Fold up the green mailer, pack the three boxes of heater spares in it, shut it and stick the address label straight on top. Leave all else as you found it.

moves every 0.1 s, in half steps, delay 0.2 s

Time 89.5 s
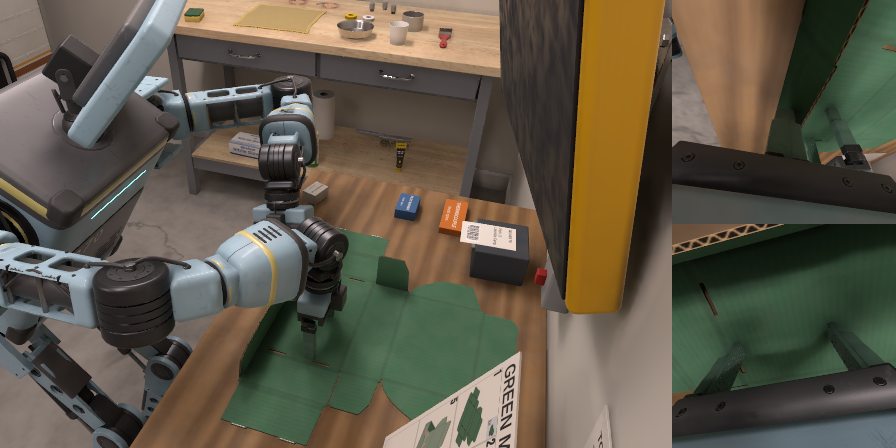C536 R499698431502600500528499596099e438634384 L482686462505591458595482473000e476640561

L510508500
L487498508508498496500
L462490514513496492500e500468497
L430490528518484496500e497458500
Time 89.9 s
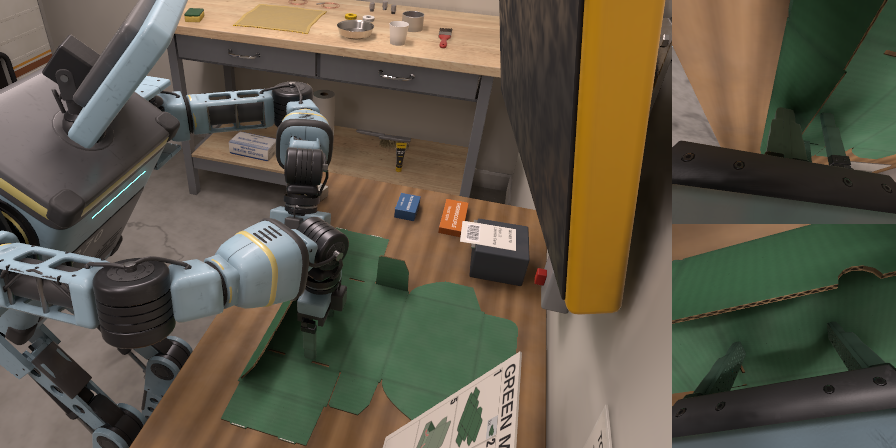C536 R499698431502600500528499596099e438634384 L485688461496590458596492473000e477643560

L413498547523470502500
L439512579526462505500
L481528606530460507500
L520536617528460509500
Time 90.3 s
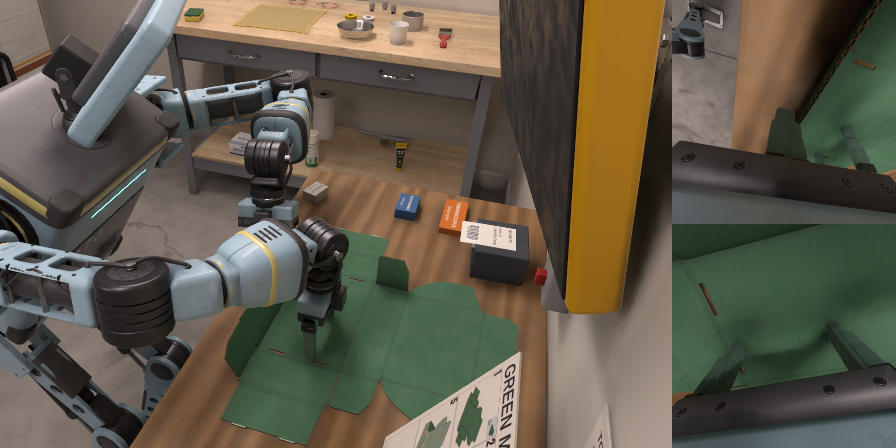C536 R499698431502600500528499596099e438633384 L469687469502596471599493486000e476636560

L542538611527462507500e475506561
L565530580527464507500e487502530
L579516544522464507500e501496498
L577504517514456505500e507496483
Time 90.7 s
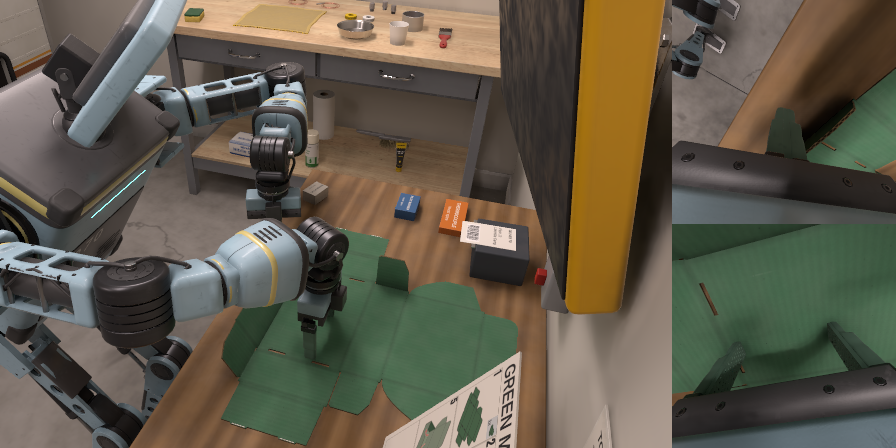C536 R499698431502600500528499596099e438633384 L474694492503600492599499513000e472637572

L568494503504446501500e506494485
L561490488501440498500e509494477
L561490475501440498500e513490465
L549496467500444500500
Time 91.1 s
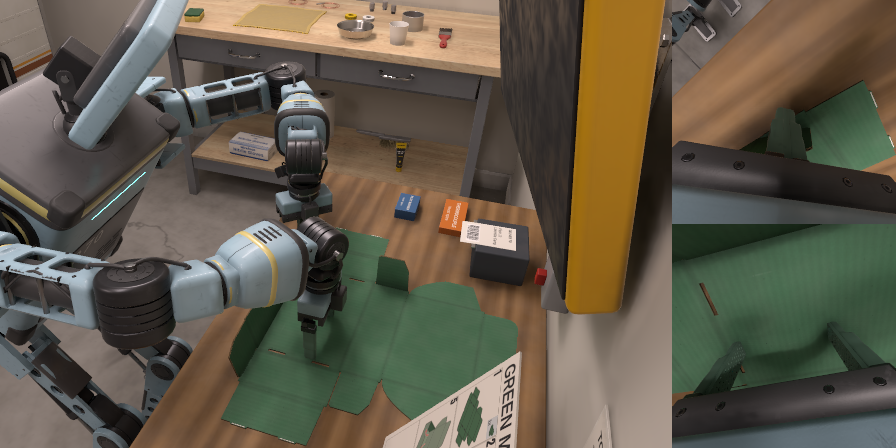C536 R499698431502600500528499596099e438634384 L488694495500600500588500547000e472636570

L537502463497444500500
L528502456493444502500
L521500448489444504500
L509502444487448508500e509504472
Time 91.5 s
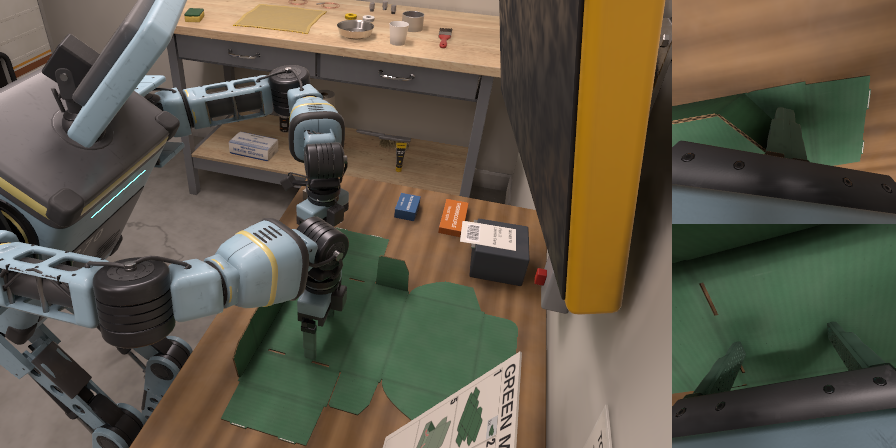C536 R499698431502600500528499596099e438633384 L498693488500600499560501580000e475635563

L498506446487456510500e507506473
L489510452487474510500e507512478
L482514454486490509500e504516488
L470518460486500509500e503520492
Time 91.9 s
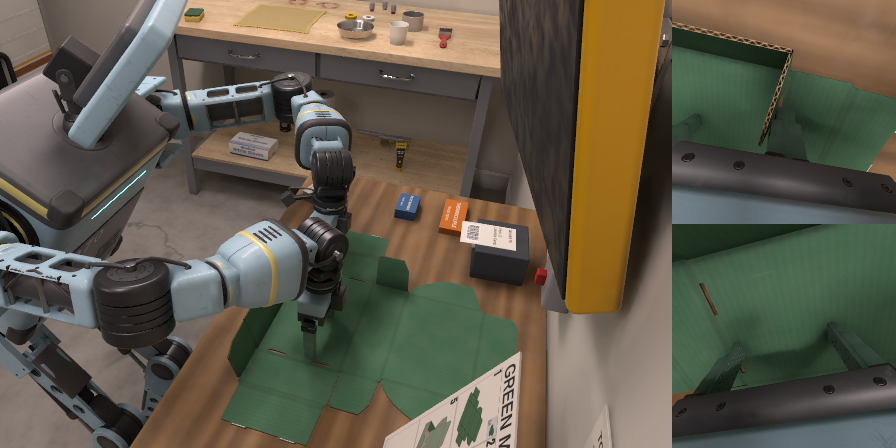C536 R499698431502600500528499596099e438634384 L499693477495599489529511595000e477636556

L461520466487502510500e501516498
L456518475488502509500e499514504
L455514484491502506500
L472508491
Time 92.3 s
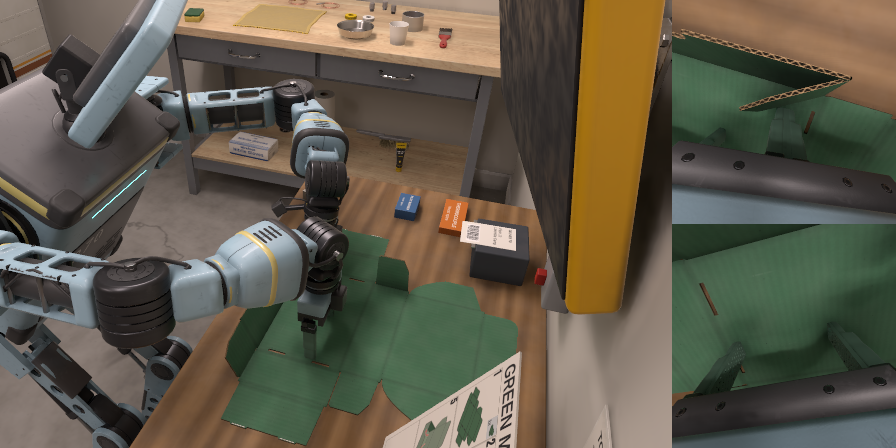C536 R499698431502600500528499596099e438633384 L491696469489597480526522594000e478640554

L491502496499500502500
hold
hold
L545496503
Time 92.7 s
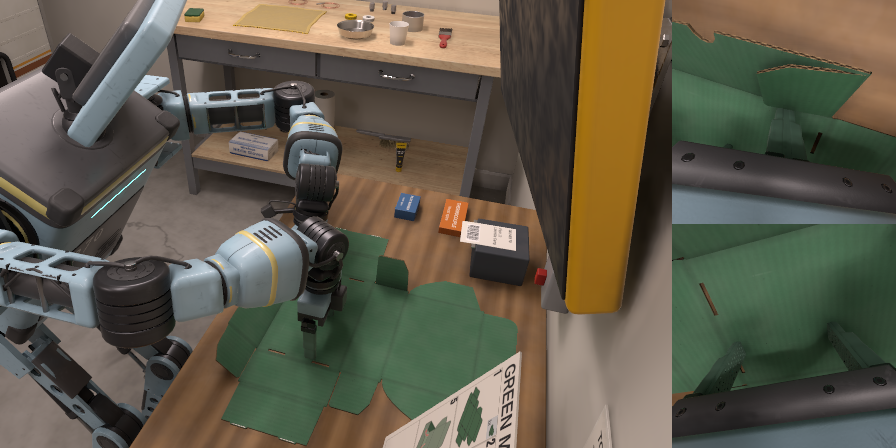C536 R498698431502600500528499596100e438633384 L486698468487597477526526593000e478642555

R496522499 L592490503
R492488491499500502500 L612486496
R484446481498500499500 L602484486500500500540
R470408470499500494500 L561488488500500500540
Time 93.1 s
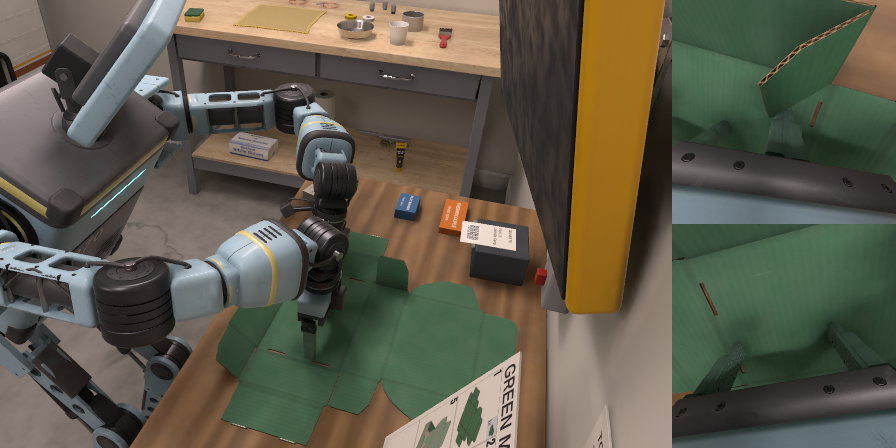C536 R498698431501600500528500596100e438633384 L499696468487596477526526593000e478642553

R447400464499500494460e457438443 L518494496501500498540
R423418460498500496460e444442431 L500500500501500498540e501492498
R404438459498500496460e433454423 L500500500500500500540
R389464472499500494460e432468427 L503500500500500500540
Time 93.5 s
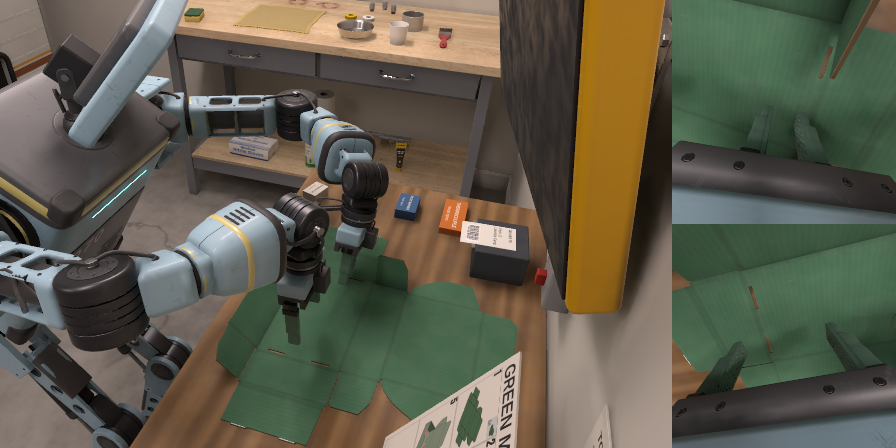C536 R490681425505600499528499596088e432624375 L509694466487596477526526593035e479642545

R378482490499502494460e436478438 L499500494502500497540
R374494502498502496460e443480453 L490502473520500487529
R379506505496500495462 L482504450534500478500
R409544495496500489500 L481518449533500479500
